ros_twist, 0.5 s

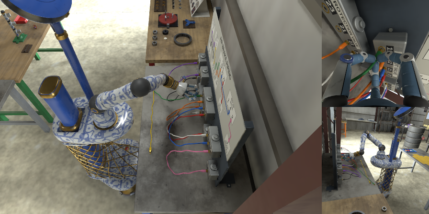R 648 149 208, 88 -19 -43, 23 -64 74, 6, tips 0 -8 133, 11 6 132, -11 6 134. Base. Camera 475 -745 1305, -4 59 -81, 100 3 -3

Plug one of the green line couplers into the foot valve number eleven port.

twist: {linear: {x: 0.029, y: 0.000, z: 0.002}, angular: {x: 0.00, y: 0.00, z: 0.00}}
gripper: {position: 0.000}
thumb: {thumb_x: 0.000, thumb_y: 0.004, thumb_z: -0.002}
index: {index_x: -0.006, index_y: -0.004, index_z: -0.003}
middle: {middle_x: 0.005, middle_y: -0.003, middle_z: -0.004}
cmd_vel: {linear: {x: 0.000, y: 0.000}, angular: {z: 0.000}}
